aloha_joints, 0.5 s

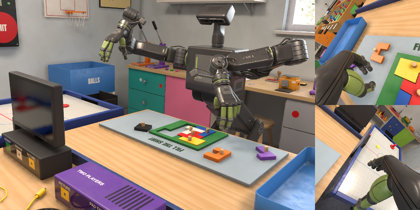R joints 104 49 -67 98 -104 98 -135, 515 -236 262, 0 0 -100, 100 0 0, 96, tips 15 -12 123, 21 106 124, 4 106 125, -13 107 122, -28 104 102. L joints 122 51 -124 104 69 -86 104, 518 344 90, 1 2 -100, -60 -80 -2, 25, tips 15 -27 124, 24 -67 125, 6 -67 125, -10 -41 66, -21 -39 59. Torso joints 238. Base. Camera 1426 848 436, -72 -64 -27, -67 74 4
[2.133, 0.895, -2.165, 1.822, 1.212, -1.502, 1.819, 0.26, 0.015, -0.027, 0.124, 0.024, -0.067, 0.125, 0.006, -0.067, 0.125, -0.010, -0.041, 0.066, -0.021, -0.039, 0.059, 1.822, 0.848, -1.166, 1.705, -1.813, 1.703, -2.352, 1.00, 0.015, -0.012, 0.123, 0.021, 0.106, 0.124, 0.004, 0.106, 0.125, -0.013, 0.107, 0.122, -0.028, 0.104, 0.102, 0.238, 0.000, 0.000, 0.000]

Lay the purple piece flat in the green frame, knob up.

[2.157, 1.235, -2.164, 1.760, 1.099, -1.449, 1.519, 0.26, 0.015, -0.026, 0.124, 0.024, -0.067, 0.125, 0.006, -0.067, 0.125, -0.010, -0.041, 0.066, -0.021, -0.039, 0.059, 1.821, 0.847, -1.167, 1.704, -1.814, 1.702, -2.353, 1.00, 0.015, -0.012, 0.123, 0.021, 0.106, 0.124, 0.004, 0.106, 0.125, -0.013, 0.107, 0.122, -0.028, 0.104, 0.102, 0.238, 0.000, 0.000, 0.000]
